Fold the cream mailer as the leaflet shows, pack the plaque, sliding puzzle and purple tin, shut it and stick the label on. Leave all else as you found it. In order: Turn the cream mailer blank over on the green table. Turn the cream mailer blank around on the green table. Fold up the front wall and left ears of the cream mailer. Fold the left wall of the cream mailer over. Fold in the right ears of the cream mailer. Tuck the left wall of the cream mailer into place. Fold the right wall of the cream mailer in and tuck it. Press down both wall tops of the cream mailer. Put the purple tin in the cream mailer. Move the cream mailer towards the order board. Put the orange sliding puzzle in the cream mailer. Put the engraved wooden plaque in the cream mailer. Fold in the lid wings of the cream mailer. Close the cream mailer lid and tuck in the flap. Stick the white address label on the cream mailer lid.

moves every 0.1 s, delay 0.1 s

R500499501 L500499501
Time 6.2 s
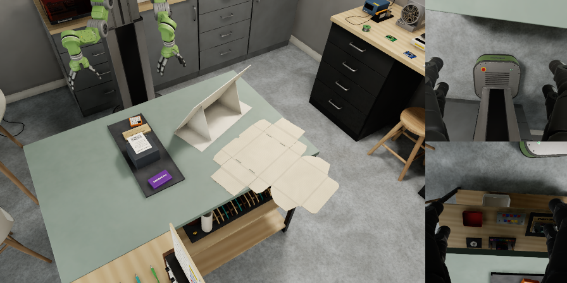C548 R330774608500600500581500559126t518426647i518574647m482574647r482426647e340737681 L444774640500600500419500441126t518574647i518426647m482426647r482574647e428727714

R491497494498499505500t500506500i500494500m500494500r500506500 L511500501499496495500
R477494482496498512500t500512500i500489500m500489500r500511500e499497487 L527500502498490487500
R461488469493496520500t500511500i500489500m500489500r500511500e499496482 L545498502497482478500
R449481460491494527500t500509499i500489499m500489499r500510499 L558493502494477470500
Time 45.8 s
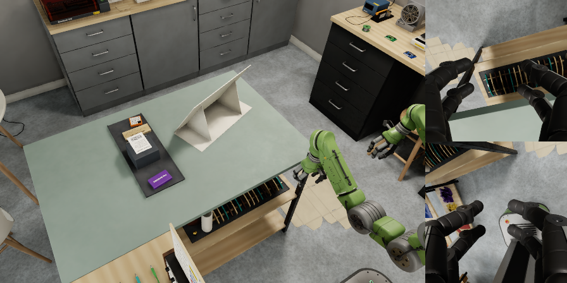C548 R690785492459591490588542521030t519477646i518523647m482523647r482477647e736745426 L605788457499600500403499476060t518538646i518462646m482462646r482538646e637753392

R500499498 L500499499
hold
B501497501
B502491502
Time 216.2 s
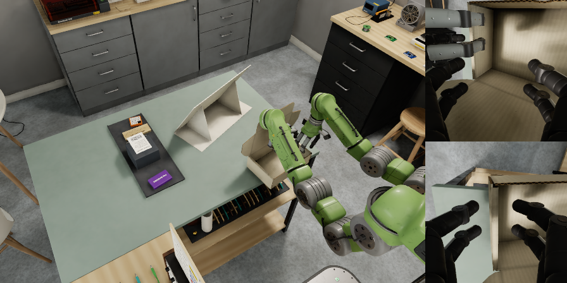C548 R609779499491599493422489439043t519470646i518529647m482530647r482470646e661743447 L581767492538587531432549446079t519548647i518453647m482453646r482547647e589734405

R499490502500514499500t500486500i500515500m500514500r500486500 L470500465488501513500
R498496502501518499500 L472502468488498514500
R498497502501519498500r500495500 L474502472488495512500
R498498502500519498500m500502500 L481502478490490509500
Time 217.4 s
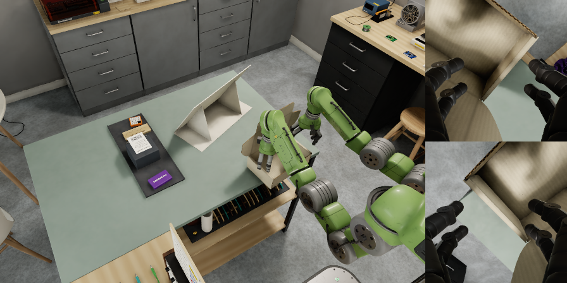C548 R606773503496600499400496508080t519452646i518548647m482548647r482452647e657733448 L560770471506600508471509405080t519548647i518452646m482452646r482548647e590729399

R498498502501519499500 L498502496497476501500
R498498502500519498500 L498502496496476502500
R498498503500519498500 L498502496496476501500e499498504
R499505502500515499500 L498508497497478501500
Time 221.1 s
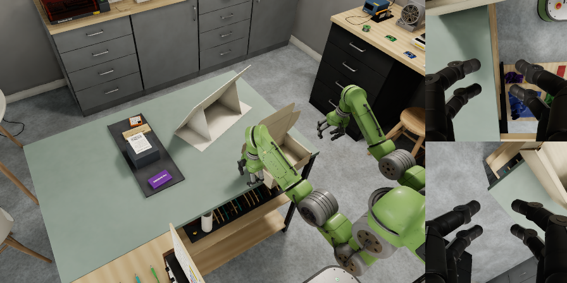C548 R637770509485598510401485505036t518474647i518526647m482526647r482474647e678741441 L537771447499600504544504410039t519530645i518474644m482474645r482525644e585728387

R554499510506477505500t500505499i500493499m500494499r500507499 L464502511501493502500
R555500511506477505500t500513496i500484494m500484494r500516494 L465504526501493502500m500497500
R554501512506477505500t500499501i500502501m500502501r500497501 L465505534501493502500
R553500513505477504500 L465505537502493502500
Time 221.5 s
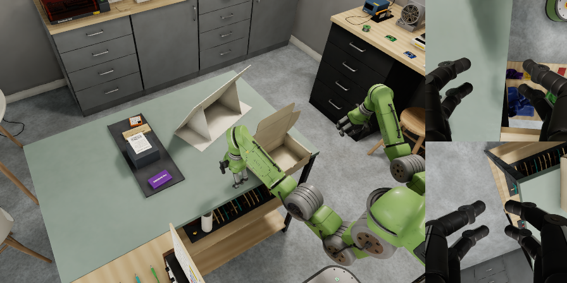C548 R659770514475596512407479471017t518483645i518515644m482516644r482485644e690744439 L521772451498600504554505416064t519540646i518460646m482460647r482540647e574726394

R553500513505477504500e522492509 L465505538502494502500
R540500508504483503500e517491506 L474503528502495502500
R519499502503492502500 L489500513
hold
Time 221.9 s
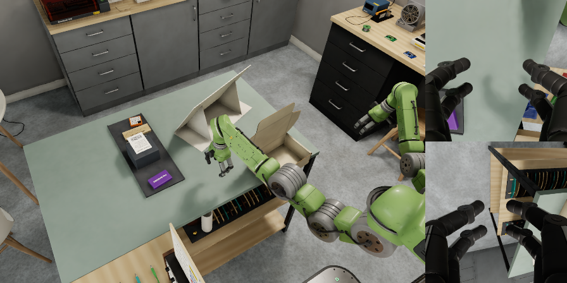C548 R679771519465593509421476443027t518478647i518521646m482521646r482479646e699742442 L507774466497600505561506421065t519541646i518460646m482460647r482540647e563717406

R500498498
R500499499
hold
hold
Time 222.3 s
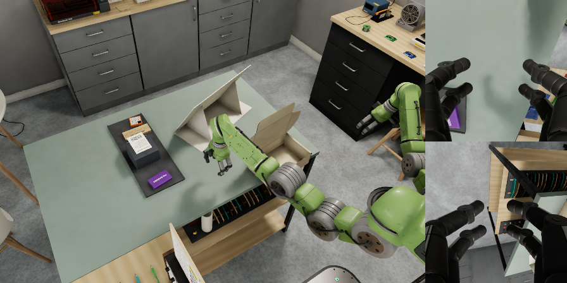C548 R680770519465593510423477441028t518478647i518521646m482522646r482478647e699742442 L507774466495600506562508422065t519541646i518460646m482460647r482540647e563717406

R501499498 L501500500
hold
hold
hold
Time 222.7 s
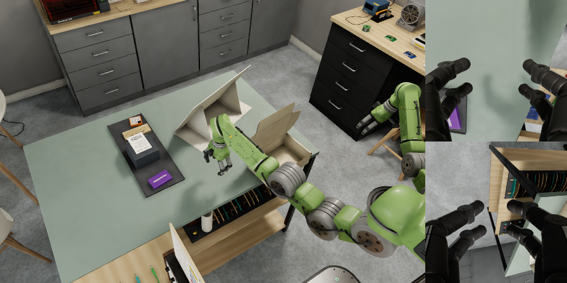C548 R680770519465593510422477441028t518478647i518521646m482522646r482478647e699742441 L507774467495600506562508422065t519541646i518460646m482460647r482540647e563717406

L501500499
B500501500
B504507500
B509517500
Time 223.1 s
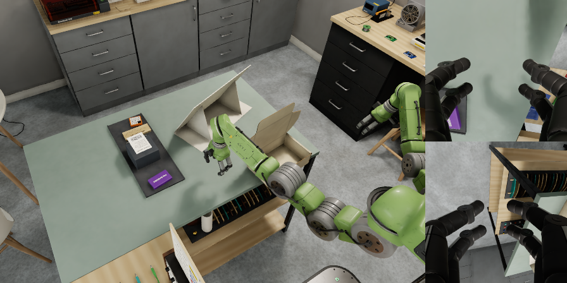C548 R680770518465593510422477441028t518478647i518521646m482522646r482478647e699742441 L507774467495600506562508422065t519541646i518460646m482460647r482540647e563717406

B516530499
B521541499
B526549499
B529555500
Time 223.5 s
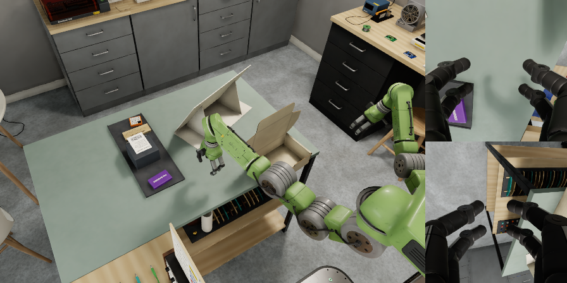C548 R669770518464593510422476441028t518478647i518521646m482522646r482478647e687742441 L496774467495600506561508421065t519541646i518460646m482460647r482540647e550717406

B530558499
B530557499
B529554499
B527550499
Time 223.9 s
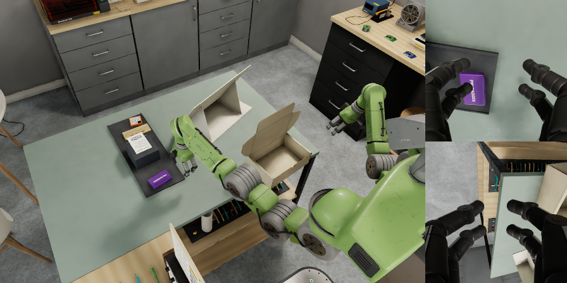C548 R641770516465593510422477442028t518478647i518521647m482522646r482478647e661742439 L468775465495600506561508421065t519541646i518460646m482460647r482540647e524717405

B522543499
B517533500
B511521500
B505510500
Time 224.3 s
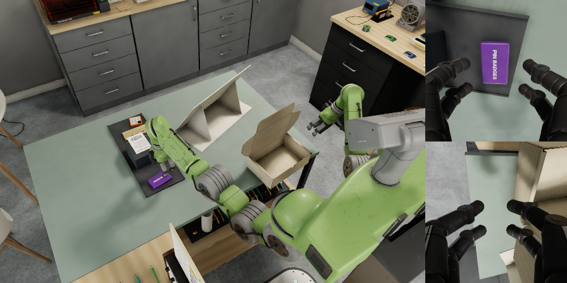C548 R620770515466593510422477442028t518478647i518521647m482522646r482478647e640742438 L447775465496600506561507421065t519541646i518460646m482460647r482540647e504718404

hold
hold
hold
hold
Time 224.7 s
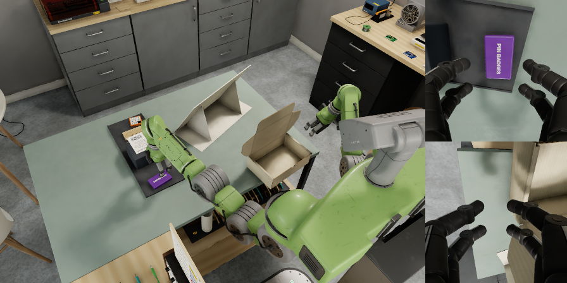C548 R619770515465593510422477442028t518478647i518521647m482522646r482478647e638742438 L446774464495600506561508421065t519541646i518460646m482460647r482540647e501718404

hold
hold
hold
hold
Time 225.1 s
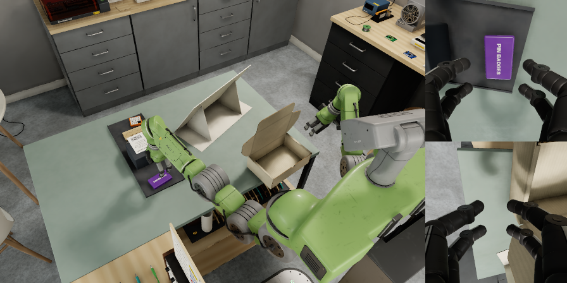C548 R618770515465593510422477442028t518478647i518521647m482522646r482478647e637742438 L445775464495600506561507421065t519541646i518460646m482460647r482540647e501717404

hold
hold
Re500499502 L500512498500499500500e499511501
L499525498
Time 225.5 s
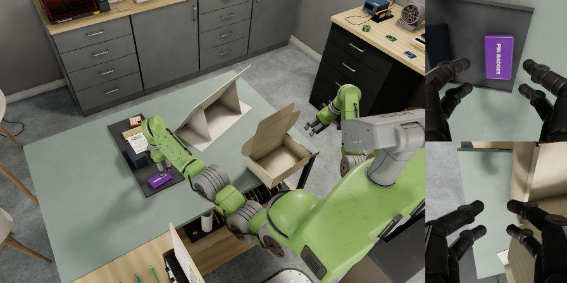C548 R619770515465593510422477442028t518478647i518521647m482522646r482478647e637742438 L445774464495600506561508421065t519541646i518460646m482460647r482540647e501718404

L499532497500498500500
L498527498
L500518497500499500500
hold
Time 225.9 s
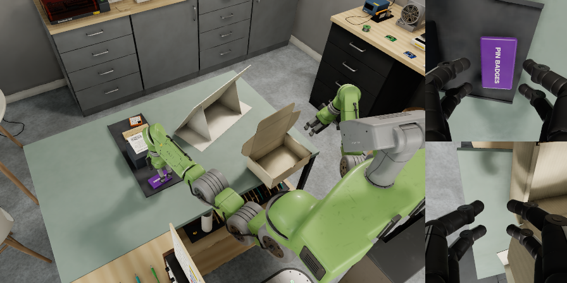C548 R618770515465593510422477442028t518478647i518521647m482522646r482478647e637742438 L445786464495600506563507423065t519541646i518460646m482460647r482540647e500724403

hold
L501499499
L501500499
L502506501
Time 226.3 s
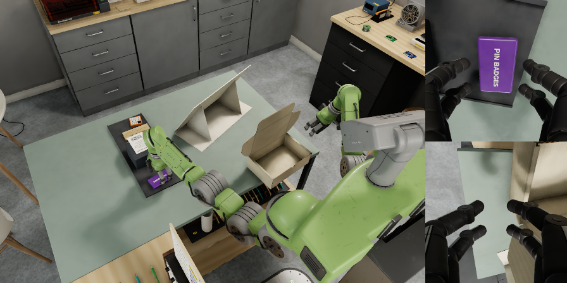C548 R619770515465593510422477442028t518478647i518521647m482522646r482478647e637742438 L445787464495600505563507423065t519541646i518460646m482460647r482540647e500725403

L504512502
L504515501
L502514499
L501510499
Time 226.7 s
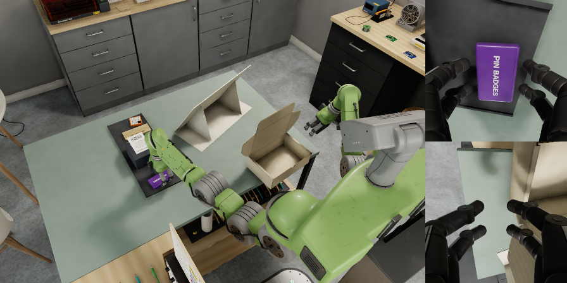C548 R618770515465593510422477442028t518478647i518521647m482522646r482478647e637742438 L446793465495600505563507423065t519541646i518460646m482460647r482540647e501726404

L500507499
hold
L501501498
hold
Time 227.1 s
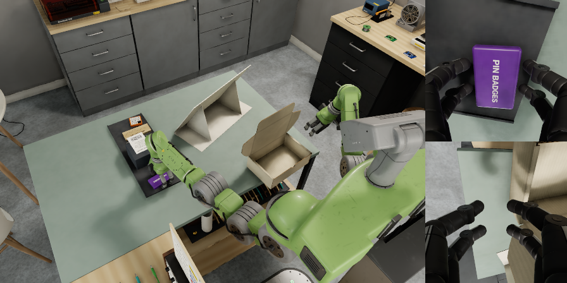C548 R618770515465593510422477442028t518478647i518521647m482522646r482478647e637742438 L445795465495600505563507423065t519541646i518460646m482460647r482540647e501728404

Lt500495500i500505500m500505500r500495500
hold
Lt500495500i500505500m500505500r500495500
Lt500495500i500505500m500505500r500495500
Lt500499500i500501500m500502500r500498500
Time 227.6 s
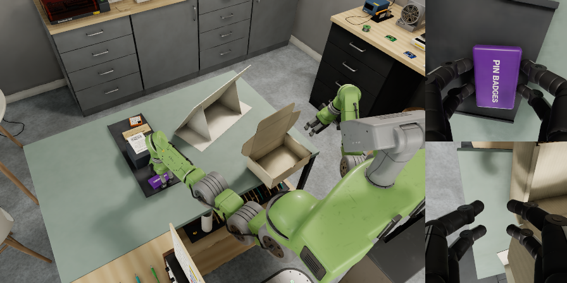C548 R618770515465593510422477442028t518478647i518521647m482522646r482478647e637742438 L446795465495600506563507423056t519536647i518464646m482464647r482536647e501728404

Lt500494499i500509499m500509499r500491499
Lt500489498i500517497m500517497r500483497
Lt500485497i500522495m500522495r500479495
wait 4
L500498497
hold
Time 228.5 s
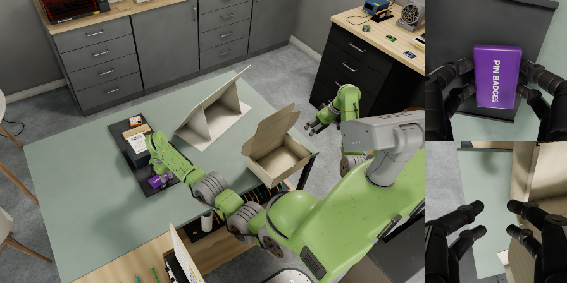C548 R618770515465593510422477442028t518478647i518521647m482522646r482478647e637742438 L446795465495600505563507423053t519534647i518466646m482466647r482534647e501728404

hold
hold
L501482499500501500500e500496500
L505467498
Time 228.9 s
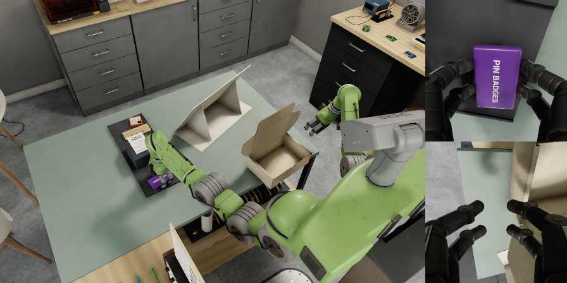C548 R618770515465593510422477442028t518478647i518521647m482522646r482478647e637742438 L445795464495600505563507423053t519534647i518466646m482466647r482534647e501728404

L521463495500505500500
L540472490500511500500
L555480488500515500500
L564487486500518499500
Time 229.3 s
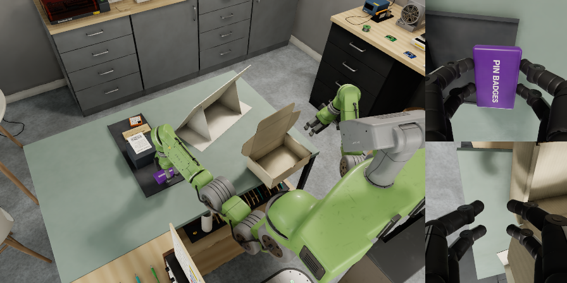C548 R618770515465593510422477442028t518478647i518521647m482522646r482478647e637742438 L456782462495600507554508417053t519534647i518466646m482466647r482534647e507729400

L568492485499519499500e540517478
L568493485499519499500e538515478
L567492486499519499500e536511479
L567492486499519499500
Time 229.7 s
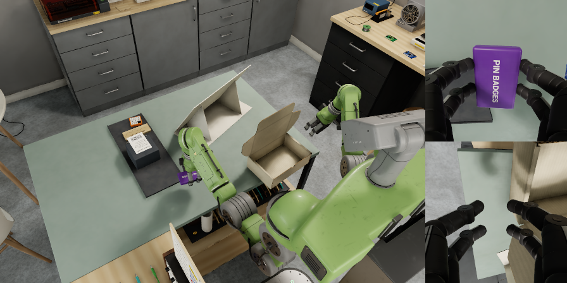C548 R619770515465593510422477442028t518478647i518521647m482522646r482478647e637742438 L483778455496600508531509405053t519534647i518466646m482466647r482534647e524737389

L568493485499518499500
L568493485499519498500e529504477
L567492487499519498500e525506482
L565492492499519499500
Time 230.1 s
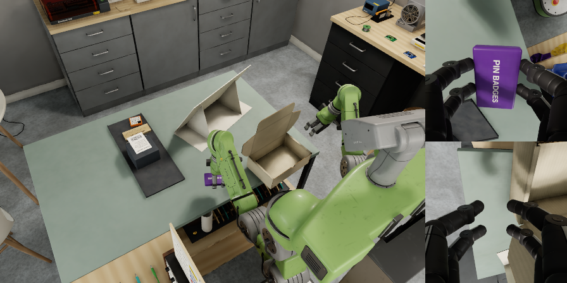C548 R619770515465593510422477442028t518478647i518521647m482522646r482478647e637742438 L511774449499600508504508400053t519534647i518466646m482466647r482534647e538740378

L562493505499520499500
L559493519499522499500
L556494531499523499500
L554495539499524499500
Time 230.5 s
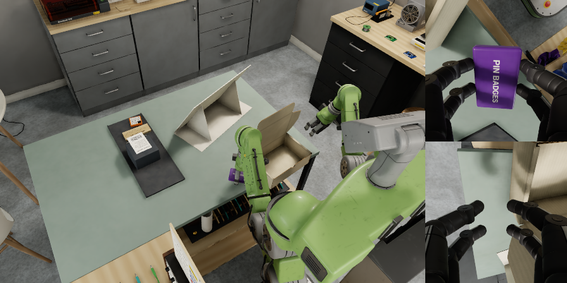C548 R619770515465593510422477442028t518478647i518521647m482522646r482478647e637742438 L536771453501600507475507403053t519534647i518466646m482466647r482534647e546739376

L553497542500526499500
L552500543500528499500
L550504541501529499500e516489539
L546508538501528499500
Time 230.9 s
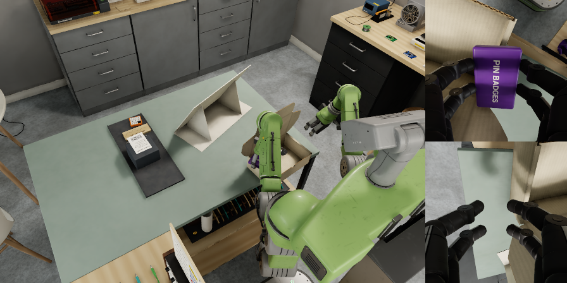C548 R619770515465593510422477442028t518478647i518521647m482522646r482478647e637742438 L558771470503600505441506419053t519534647i518466646m482466647r482534647e552735392

L534523528501522499500
L521539518501514499500
L509545508502507499500
L503540501
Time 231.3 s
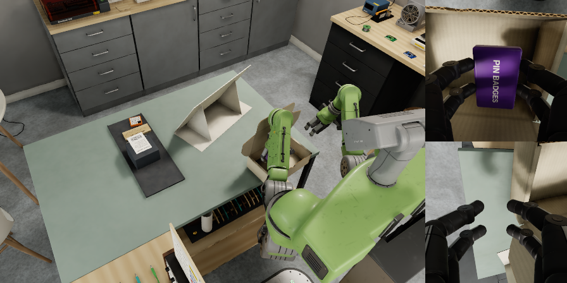C548 R619770515465593510422477442028t518478647i518521647m482522646r482478647e637742438 L571783481505600503422506438053t519534647i518466646m482466647r482534647e558736404

L500529498
L500518498
L500513499
L499511499t500490498i500515497m500515497r500484497
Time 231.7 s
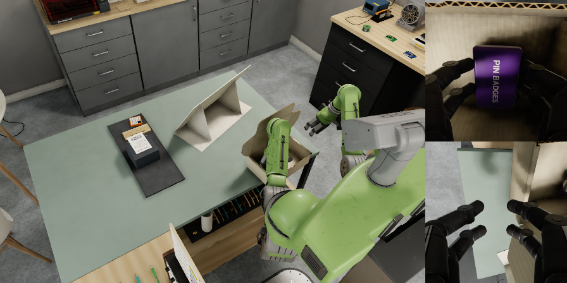C548 R619770515465593510422477442028t518478647i518521647m482522646r482478647e637742438 L572794481506600504421507439053t519534647i518466646m482466647r482534647e558743402

L499506499t500496499i500505499m500505499r500495499
Lt500501500i500499500m500499500r500501500
Lt500501500i500499500m500499500r500501500
Lt500502500i500498500m500498500r500502500
Lt500502500i500498500m500498500r500502500
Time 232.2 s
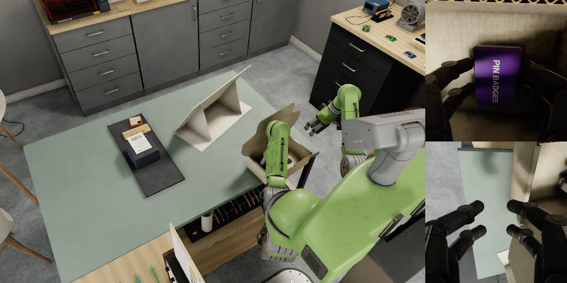C548 R619770515465593510422477442028t518478647i518521647m482522646r482478647e637742438 L571796481506600505421507439056t519536647i518464646m482464647r482536647e558744402

Lt500505500i500495500m500495500r500506500
Lr500505500
hold
Lr500501500
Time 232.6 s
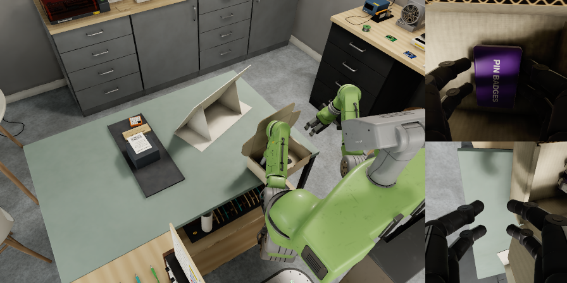C548 R619770515465593510422477442028t518478647i518521647m482522646r482478647e637742438 L571796481506600505421507439064t519541647i518460646m482460647r482540647e558744402

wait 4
L499500498
hold
L499499499
hold
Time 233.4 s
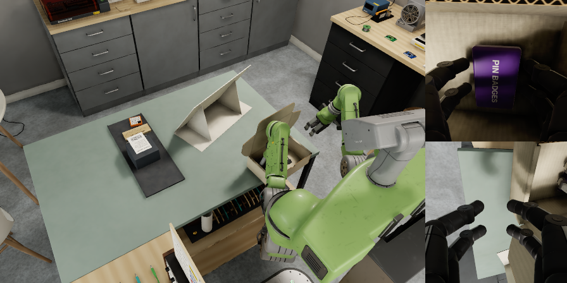C548 R619770515465593510422477442028t518478647i518521647m482522646r482478647e637742438 L571797481506600505421507439067t519541647i518459646m482459647r482541647e557745402

hold
R487502479495497490500 L500485498t500497500i500503500m500503500r500497500
R476507461490495481500 L500470498t500492500i500508500m500508500r500492500
R475516459490495479500 L499462498t500488500i500512500m500512500r500488500
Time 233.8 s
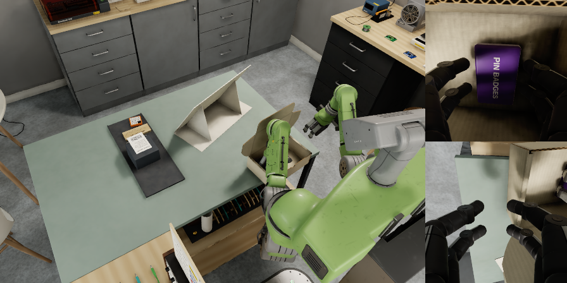C548 R616771510473596504422481441028t518478647i518521647m482522646r482478647e636741437 L571793481506600505421507439064t519540647i518460646m482460647r482540647e557744402

R481526468492496484500 L498464497t500488500i500512500m500512500r500488500
R490540482495498491500 L498467495t500488500i500512500m500512500r500488500
R497547493e498524495 L497473491t500497499i500504499m500504499r500496499
R500533499 L493481483500500499500t500493498i500510498m500511497r500489497
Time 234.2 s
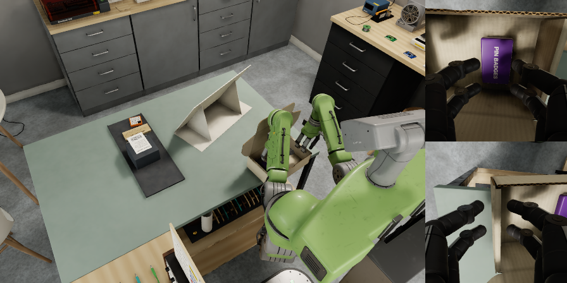C548 R609785499492599494421490439028t518478647i518522647m482522646r482478647e629742431 L570778480506600505421508439035t519525647i518474646m482474647r482526647e557736403

R501512499 L489488475t500497500i500503500m500504500r500496500
L486493468500500499500t500497500i500504500m500504500r500496500e493507475
L485495466501500499500t500493498i500510497m500510497r500490497
L486502471t500499500i500501500m500501500r500499500
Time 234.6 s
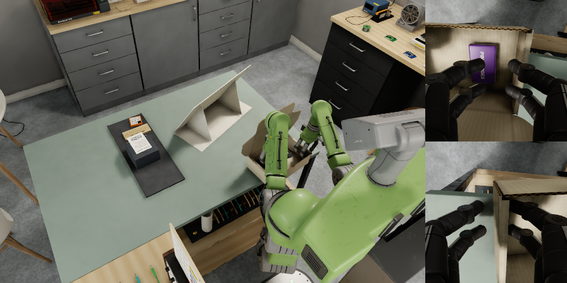C548 R610791499491599494422489439028t518478647i518522647m482522646r482478647e630747430 L566774470507600506421509439027t519522646i518479646m482479646r482521646e555736395

L490510478t500502501i500497501m500497501r500503501
R500500500 L494521486t500504502
L497528493
L499533497i500499501
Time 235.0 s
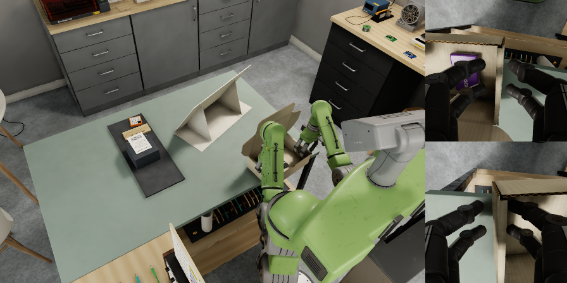C548 R610791499491599494421489439028t518478647i518522647m482522646r482478647e630747430 L562779462508599506421510439027t519522646i518479646m482479646r482521646e553741385

Rt500503500i500497500m500498500r500503500 L500533498t500497500i500502501m500502501r500498501
Rt500505500i500495500m500495500r500505500 L500521498t500495500i500504500m500504500r500496500
Rt500506500 Lt500495500i500505500r500495500
Rt500505500i500495500m500495500r500505500 L500500499t500495500i500505500m500505500r500495500
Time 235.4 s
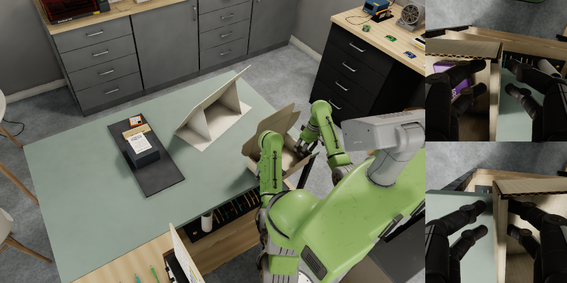C548 R610791499491599494421489439021t518481647i518518647m482519646r482481647e630747430 L562790462508600506421510439022t519518647i518480647m482481647r482520647e553748383

Rt500505500i500495500m500495500r500505500 Lt500495500i500505500m500505500r500495500
Rt500505500i500495500m500495500r500505500 Lt500495500i500505500r500495500
Rt500505500i500495500m500495500r500505500 Lt500495500i500505500m500505500r500495500
Rt500505500i500501500m500495500r500505500 Lt500495500i500505500m500505500r500495500
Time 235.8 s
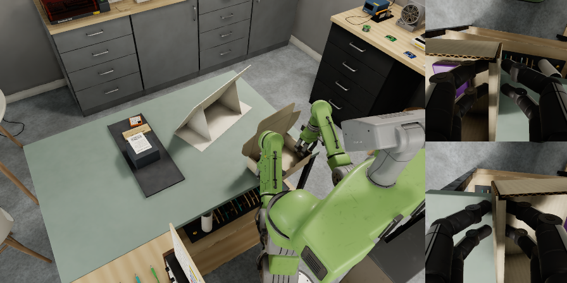C548 R610791499491599494421489439010t519488647i518514647m482514647r482487647e630747430 L562790462508600506421510439010t519512647i518486647m482486646r482514647e553748383

Rt500501500m500495500r500505500 Lt500495500i500505500m500505500r500495500
Rt500502499i500498499m500498499r500501499 Lt500500499i500500499m500500499r500495500
Rt500507497i500489497m500491496r500508497 L500500498500499499500t500496498i500506498m500505498r500495498
Rt500512494i500482493m500484492r500515492 Lt500491495i500513494m500513494r500489494
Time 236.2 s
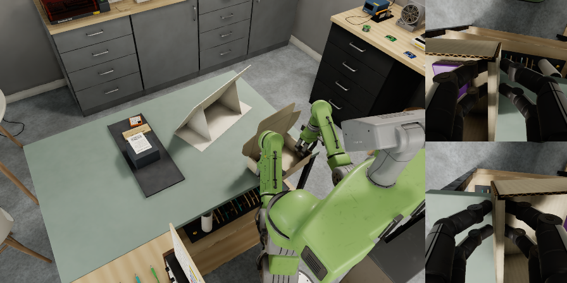C548 R610791499491599494422490439009t519489647i518513647m482512647r482489647e630747430 L562790462508600506421510439008t519511647i518487647m482487647r482510647e553748383

Rt500515493i500480491m500480490r500520490 Lt500486494i500521491m500520491r500483491
L499499499t500486494i500521490m500521490r500482491
Rr500518491 Lt500486494m500520491
Rt500513494
hold
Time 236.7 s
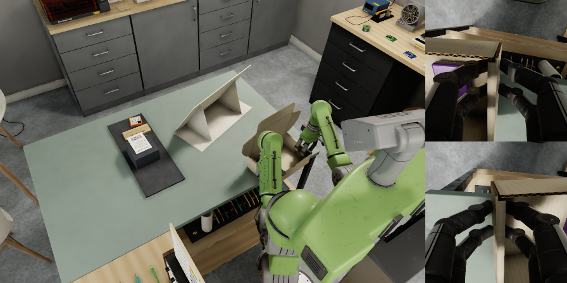C548 R610791499492599494421490439004t519491646i518511646m482511646r482491646e630747430 L562790462508599506422510438004t519509646i518489646m482489646r482509646e552748383

hold
hold
hold
R500497498
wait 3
R499497498 L500497499
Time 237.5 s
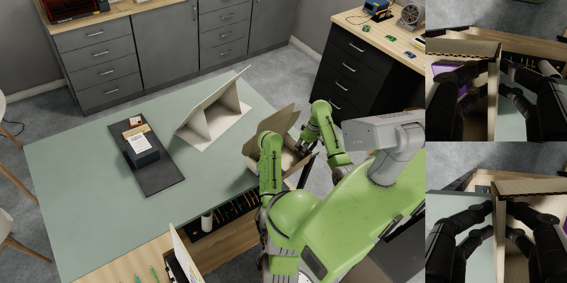C548 R610790499492599494421490439004t519491646i518511646m482511646r482491646e630747430 L562790462508599506422510439004t519509646i518489646m482489646r482509646e552748383

R499490498e500490501 L500490499e500494501
R500482498e500482501 L500481499e500486501
R500475498e500477502 L500475499e500479501
R500475498e499477502 L500475498e500477501
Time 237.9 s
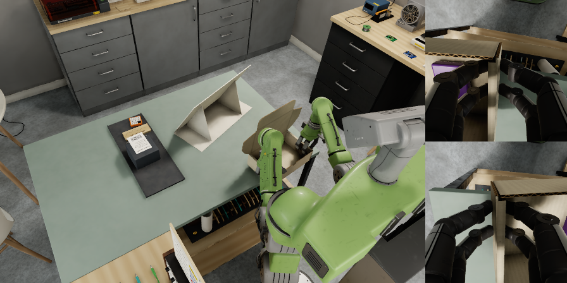C548 R610785499492599494421490439004t519491646i518511646m482511646r482491646e630743430 L562785462508599506422510439004t519509646i518489646m482489646r482509646e552745384

R499477498e499478502 L500477498e500478500
R499483498e500482501 L500483499e500482500
Re500490501 L500491499e500489500
R500498499
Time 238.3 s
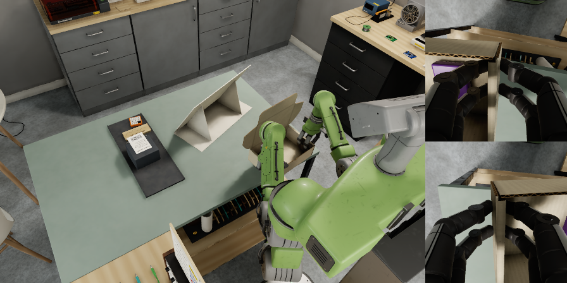C548 R610777499492599494422490439004t519491646i518511646m482511646r482490646e630734430 L562777462508599506422510439004t519509646i518489646m482489646r482509646e552736384

R500499499500500500500
hold
hold
R497499497 L497499498
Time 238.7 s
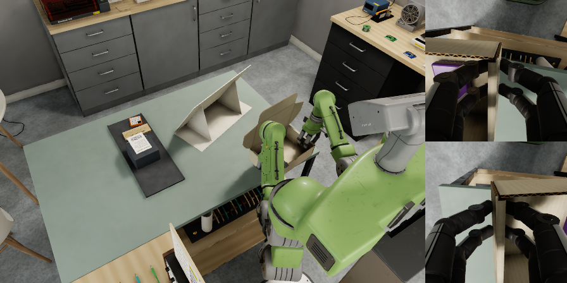C548 R610777499492599493422490439004t519491646i518511646m482511646r482490646e630733430 L562777462508599506422510439004t519509646i518489646m482489646r482509646e552735384

R493499496 L493499498501501500500
R488498495 L488499497
R484498494500501500500 L483499496500501500500
R479499492500502500500 L477499496500501500500
